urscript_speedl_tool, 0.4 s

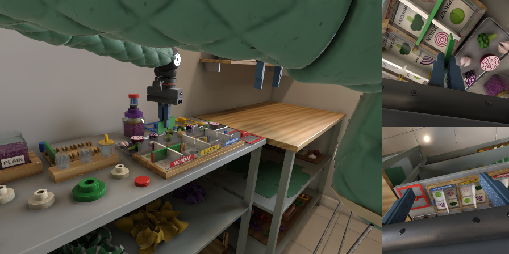R 239 55 687, 0 100 0, -69 0 -73, 110. L -77 209 718, 0 100 -1, -92 0 39, 6. Base. Camera 1164, 2 29 96, 100 -6 0

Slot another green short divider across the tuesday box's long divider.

speedl(in_tool([0.000, -0.001, 0.000, 0.00, 0.00, 0.00]), a=5) # right
rq_move(0) # right
speedl(in_tool([-0.121, -0.147, 0.013, -0.01, 0.01, 0.67]), a=5) # left
rq_move(255) # left
set_base([0.000, 0.000, 0.000])
